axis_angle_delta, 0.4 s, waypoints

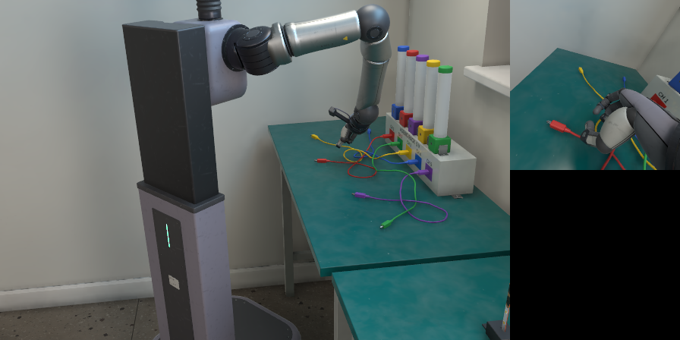R 407 -155 56, -21 46 -86, 90 43 1, 7, tips 15 25 91, 15 54 91, 6 37 62, -8 34 56. Base. Camera -905 -1135 653, 64 67 -38, 70 -71 -5

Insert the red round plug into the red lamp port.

position: -2.2 2.2 -5.9; rotation: 0.05 0.09 0.99 6.9; gripper: 0.8; thumb: 0.0 0.1 0.0; index: 0.0 0.1 0.0; middle: 0.0 0.0 0.0; ring: 0.0 0.0 -0.1
base: 0.0 0.0 0.0
